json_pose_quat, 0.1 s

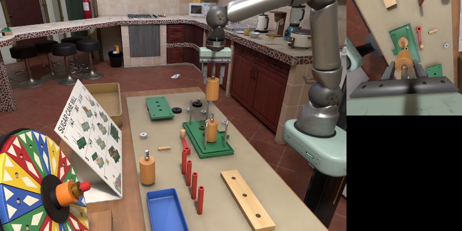R 499 -64 282, -1 0 -100, 97 -25 -1, 49. Base. Camera 848 803 592, -20 -87 -45, -98 22 1
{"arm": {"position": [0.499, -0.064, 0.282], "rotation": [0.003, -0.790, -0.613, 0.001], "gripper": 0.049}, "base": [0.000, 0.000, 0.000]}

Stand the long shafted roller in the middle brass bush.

{"arm": {"position": [0.505, -0.082, 0.240], "rotation": [0.003, -0.783, -0.621, 0.000], "gripper": 0.039}}
